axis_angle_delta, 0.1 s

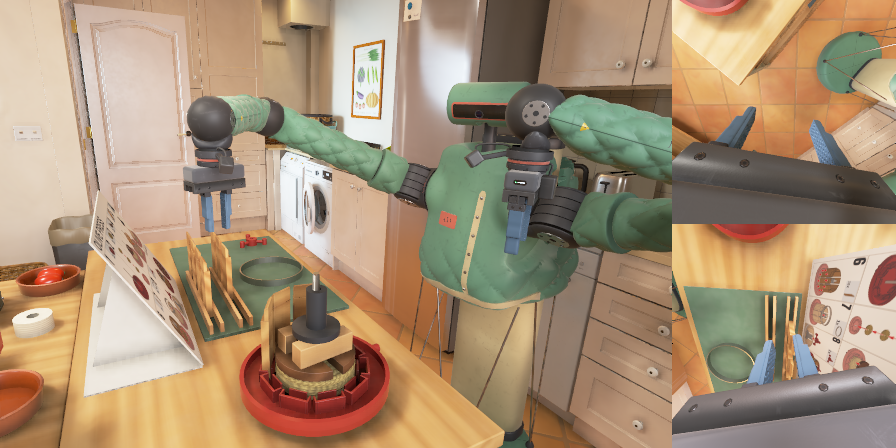R 834 -112 233, 0 0 -100, 99 10 0, 26. L 492 342 260, 0 0 -100, -94 -34 0, 76. Base. Camera 1151 673 476, -60 -75 -28, -79 62 2

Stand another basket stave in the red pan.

right position: 1.2 -4.2 -1.8; rotation: 0.00 0.01 -1.00 11.8
left position: 0.0 0.0 0.0
base: 0.0 0.0 0.0
